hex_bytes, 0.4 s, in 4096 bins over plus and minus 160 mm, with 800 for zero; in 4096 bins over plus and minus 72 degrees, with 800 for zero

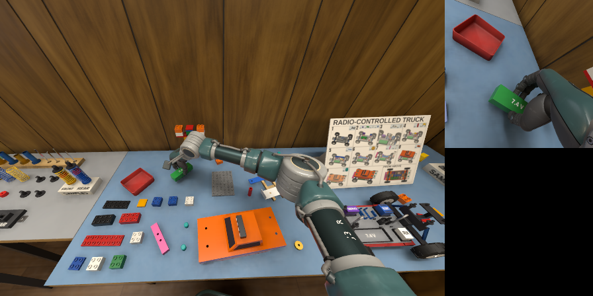R -184 519 423, 0 100 0, -78 0 63, 29, tips 15 25 124, 24 69 125, 6 68 126, -10 40 60, -21 40 54. Base. Camera 1391, 0 68 74, 100 0 0

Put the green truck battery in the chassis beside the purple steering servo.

7F47E17CF80180081DD9280080080080080080080080080080180B7F07FC8117E7800800800
